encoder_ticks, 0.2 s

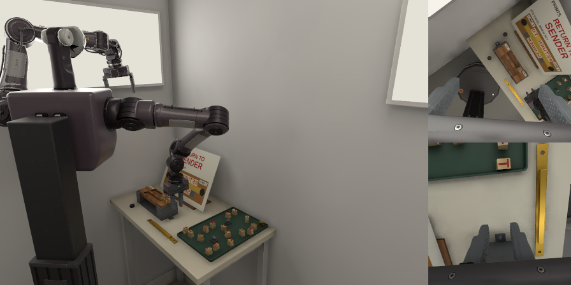R joints 50 85 -93 125 -54 -26 77, 259 -331 103, 0 0 -100, -70 72 0, 28. L joints 165 -1 -131 88 -37 69 -164, 450 -44 613, 13 -9 -99, 9 -99 10, 110. Torso joints 869. Base. Camera -884 -577 738, 96 6 -28, 6 -100 -1
2612,3019,994,3467,1434,1757,2922,28,3928,2042,554,3047,1624,2830,184,110,869,0,0,2048

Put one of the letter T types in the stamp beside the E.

2525,3094,932,3447,1616,1759,2782,28,3927,2041,553,3045,1625,2830,183,110,869,0,0,2048
